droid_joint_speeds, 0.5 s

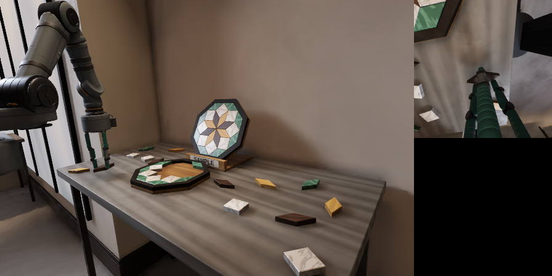R joints 28 -64 29 135 -3 18 83, 415 88 51, 0 1 -100, -79 -62 -1, 41. Torso joints 768. Base. Camera 76 -834 317, 70 68 -21, 69 -72 -6

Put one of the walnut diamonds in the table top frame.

[0.29, 0.37, -0.01, -0.25, -0.12, 0.30, -0.95, 0.70, 0.000, 0.000, 0.000, 0.000]
